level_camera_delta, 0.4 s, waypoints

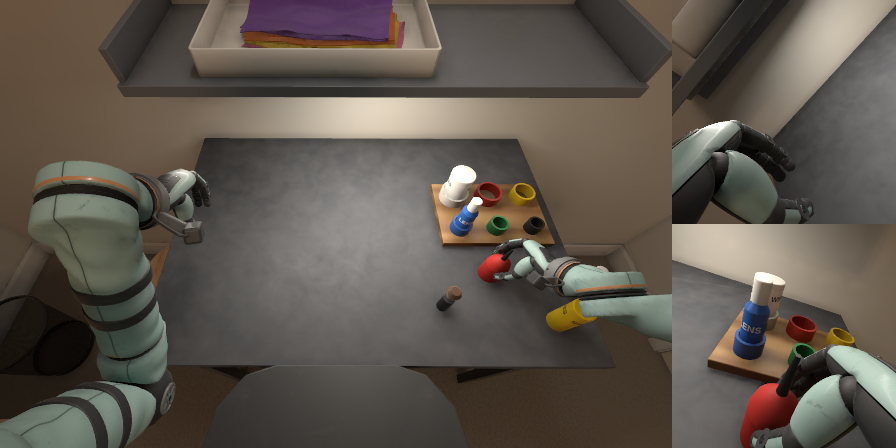R 330 574 260, -42 90 13, 30 0 95, 35, tips 13 13 104, 18 60 105, 3 60 105. L -215 404 271, 0 100 7, -1 7 -100, 29, tips 13 -19 104, 18 -60 105, 3 -60 105. Base. Head 0 52. Camera 625, 0 85 53, 100 0 0

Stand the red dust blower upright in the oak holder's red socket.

R502477506500500500485t501518497i500489498m500493498 L500500500500500500501t500500500i500500500m500500500 B500500500
